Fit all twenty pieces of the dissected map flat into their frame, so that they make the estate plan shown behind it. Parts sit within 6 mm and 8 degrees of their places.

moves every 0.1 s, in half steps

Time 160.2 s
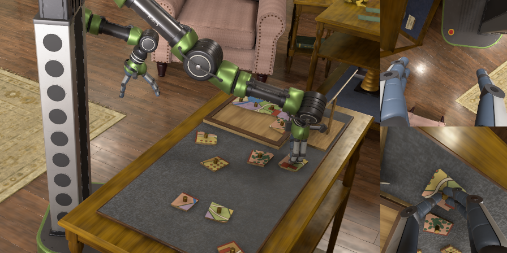C533 R599759615500600500510500400003t500489646i512508647m488510647e520681620 L465781750516599499401516503126t500575645i512426647m488426647e392694752

R497438506500494494500i500500499
R491430511497486489500
R483436522495472474500i500498499
R474446534489460463500
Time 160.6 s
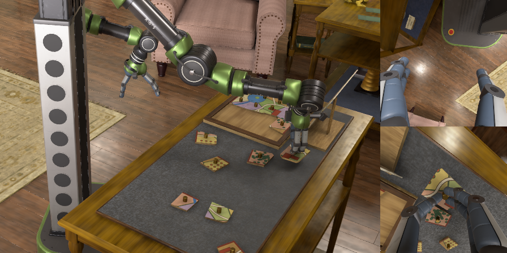C533 R598749617506600500516499401003t500489646i512509646m488510647e515687622 L465781750516599499401516503126t500575645i512426647m488426647e392694752

R468458545485448453500
R466466551479442447500
R464472555475436446500
R465476556474434447500
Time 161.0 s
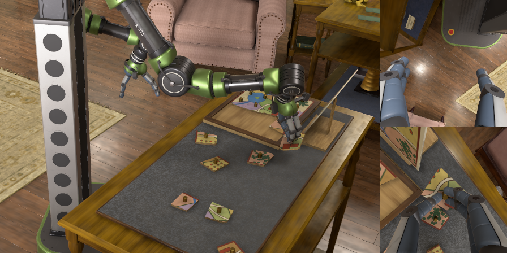C533 R594743624533594496542481411003t500489646i512509646m488510647e500701629 L465781750516599499401516503126t500575645i512426647m488426647e392694752

R465478559469432452500i500499500
R467482560464430457500
R468484562459430461500
R470486563457428467500
